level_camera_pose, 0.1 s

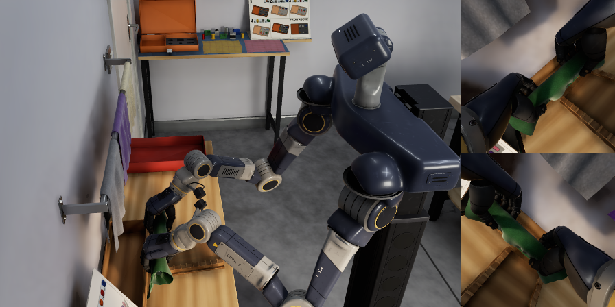R -200 948 1035, -8 98 -16, -92 -14 -37, 15, tips 18 30 124, 21 64 126, 4 56 127, -13 53 123, -28 54 109. L -186 948 916, -12 98 14, 98 14 -15, 14, tips 18 -32 123, 21 -66 126, 3 -58 126, -13 -55 122, -28 -56 110. Base. Camera 1057, 1 54 84, 100 -1 0
R450737509492598484408486463015t500500500i500500500m500500500r500500500l500500500 L453737479488598514598514485014t500500500i500500500m500500500r500500500l500500500 B500500500

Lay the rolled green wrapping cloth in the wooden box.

R450737509492598484408486463000t499522493i499485495m501488495r501497499l501499500 L453737479488598514598514486000t500473489i499520493m501511495r501502499l501501500
